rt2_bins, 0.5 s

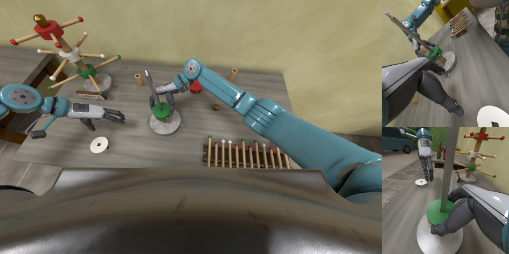R 424 131 118, -52 22 -82, 39 92 0, 71, tips 15 3 125, 21 89 125, 4 90 125. L 346 341 131, 0 0 -100, -33 94 0, 96, tips 15 12 123, 21 -106 124, 4 -106 125. Base. Head 0 65. Camera 122 0 598, 42 0 -91, 1 -100 0

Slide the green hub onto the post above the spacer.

0 128 128 128 128 128 128 58 127 113 128 128 138 128 128 136 128 152 125 125 114 140 169 68 128 113 129 128 143 129 128 142 128 128 128 128 128 128
